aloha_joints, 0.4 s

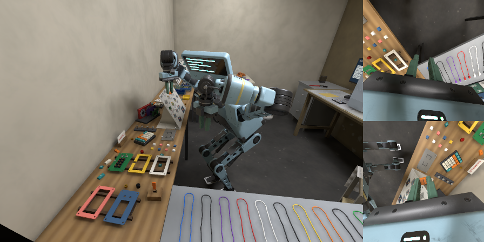R joints 162 3 -85 63 -58 109 -37, 495 14 331, -1 4 -100, 97 24 0, 17. L joints 19 121 41 104 124 -100 53, 432 382 253, -1 0 -100, -34 94 1, 26. Torso joints 243. Base. Camera 772 993 645, -30 -83 -46, -94 35 -1
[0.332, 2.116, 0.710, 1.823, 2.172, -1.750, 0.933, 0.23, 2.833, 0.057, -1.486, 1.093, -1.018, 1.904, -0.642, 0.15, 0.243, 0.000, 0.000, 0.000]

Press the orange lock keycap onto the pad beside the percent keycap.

[0.331, 2.114, 0.709, 1.821, 2.171, -1.749, 0.930, 0.23, 2.833, 0.052, -1.488, 1.086, -1.019, 1.906, -0.645, 0.00, 0.243, -0.014, -0.014, -0.015]
